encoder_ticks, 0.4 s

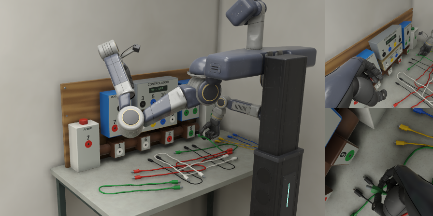R joints 62 38 -78 88 43 -77 111, 513 -204 64, 25 74 -62, 15 -66 -73, 3, tips 18 34 106, 19 58 108, 6 45 62, -10 43 56, -22 42 51. L joints 72 74 -41 93 104 -99 0, 425 303 422, -10 -39 -92, -86 49 -11, 23, tips 15 -27 125, 21 -66 125, 4 -66 125, -12 -67 122, -28 -69 109. Torso joints 643. Base. Camera -927 1211 769, 76 -60 -26, -62 -78 1
2755,2485,1162,3053,2543,1176,3307,3,18,34,106,19,58,108,6,45,62,-10,43,56,-22,42,51,2862,2894,1583,3102,3236,917,2046,23,15,-27,125,21,-66,125,4,-66,125,-12,-67,122,-28,-69,109,643,0,0,2048

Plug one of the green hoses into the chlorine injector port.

2710,2498,1243,2925,2613,1235,3338,0,20,50,97,21,43,99,6,45,62,-10,43,55,-22,42,51,2861,2895,1583,3101,3235,917,2046,23,15,-27,125,21,-66,125,4,-66,125,-12,-66,122,-28,-69,109,643,0,0,2048
